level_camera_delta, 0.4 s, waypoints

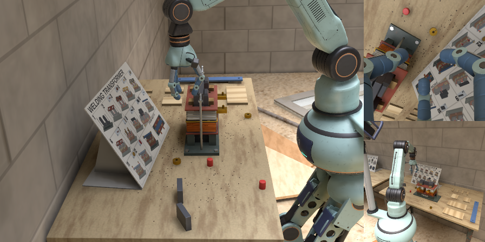R -17 546 1358, 3 100 -1, -100 3 5, 47, tips 0 -32 147, 27 16 147, -27 15 147. Base. Camera 802, -2 43 90, 100 4 0

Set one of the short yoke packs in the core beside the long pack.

R483607377500496503501t500499500i501501500m499501500
